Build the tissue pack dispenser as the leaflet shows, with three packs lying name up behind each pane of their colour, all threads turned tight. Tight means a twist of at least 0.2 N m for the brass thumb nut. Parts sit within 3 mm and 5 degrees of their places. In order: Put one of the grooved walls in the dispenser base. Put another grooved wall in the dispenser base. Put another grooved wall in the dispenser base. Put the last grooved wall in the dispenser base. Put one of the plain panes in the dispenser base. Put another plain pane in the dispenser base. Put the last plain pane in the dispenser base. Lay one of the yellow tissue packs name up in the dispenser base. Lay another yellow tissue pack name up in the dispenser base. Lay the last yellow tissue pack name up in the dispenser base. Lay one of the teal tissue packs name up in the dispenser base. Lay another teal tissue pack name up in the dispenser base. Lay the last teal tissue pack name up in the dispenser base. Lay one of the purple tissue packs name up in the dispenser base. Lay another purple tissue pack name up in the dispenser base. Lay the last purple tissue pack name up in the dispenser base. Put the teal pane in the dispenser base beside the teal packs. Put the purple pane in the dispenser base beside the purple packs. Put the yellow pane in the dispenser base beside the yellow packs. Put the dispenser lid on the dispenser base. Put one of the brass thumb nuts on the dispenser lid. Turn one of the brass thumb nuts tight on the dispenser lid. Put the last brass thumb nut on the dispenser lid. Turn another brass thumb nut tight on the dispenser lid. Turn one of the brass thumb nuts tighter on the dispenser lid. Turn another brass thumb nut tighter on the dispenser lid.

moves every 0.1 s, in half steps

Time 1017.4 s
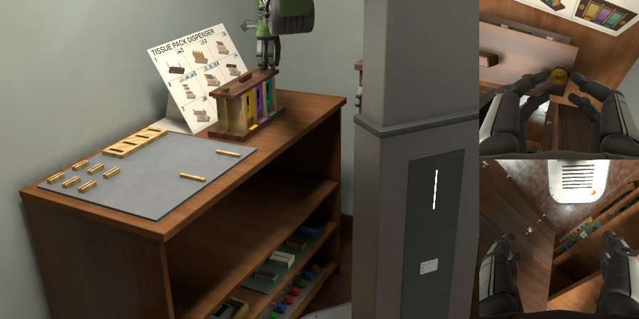C524 R594634645500600500405500468126t518426647i518574647m482574647r482426647e637593585 L516622721500600500530500595034t518525646i518475647m482476646r482524646e522563644

L500426496
L501414497
L501418497
L501436497
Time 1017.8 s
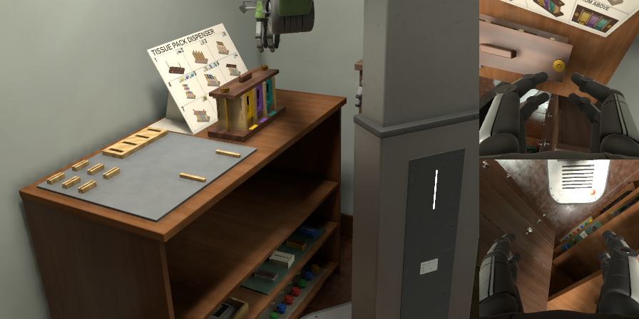C524 R594634645500600500405500468126t518426647i518574647m482574647r482426647e637593585 L517606721500600500530500595034t518525646i518475647m482476646r482524646e523556645

L499460498
L498482496
hold
hold
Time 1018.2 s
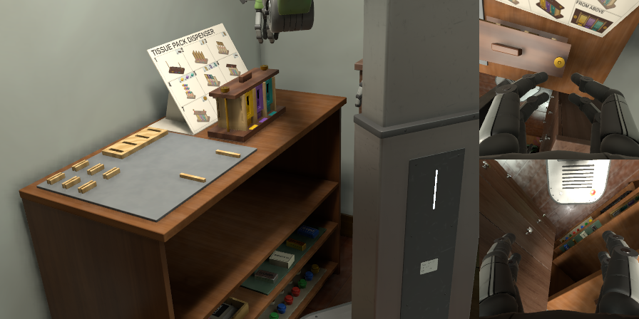C524 R594634645500600500405500468126t518426647i518574647m482574647r482426647e637593585 L516601721500600500530500595034t518525646i518475647m482476646r482524646e522552645

hold
hold
hold
hold
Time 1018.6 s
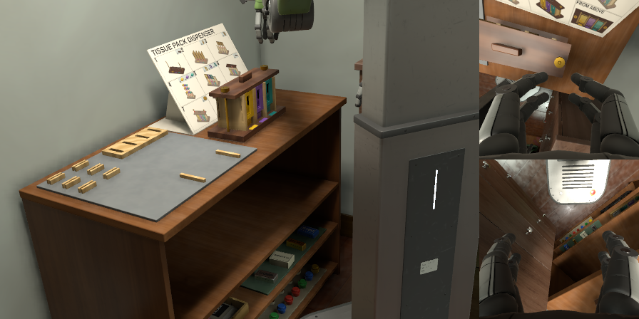C524 R594634645500600500405500468126t518426647i518574647m482574647r482426647e637593585 L516601721500600500530500595034t518525646i518475647m482476646r482524646e522552645

hold
hold
hold
hold
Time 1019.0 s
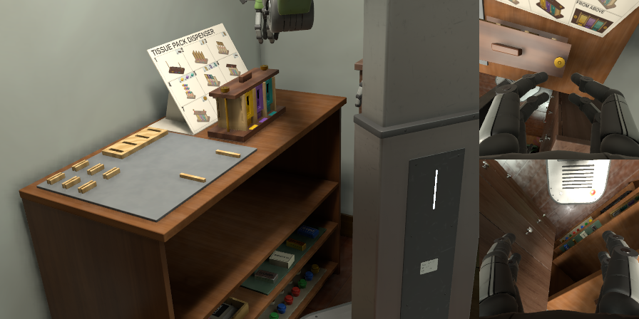C524 R594634645500600500405500468126t518426647i518574647m482574647r482426647e637593585 L516601721500600500530500595034t518525646i518475647m482476646r482524646e522552645

done
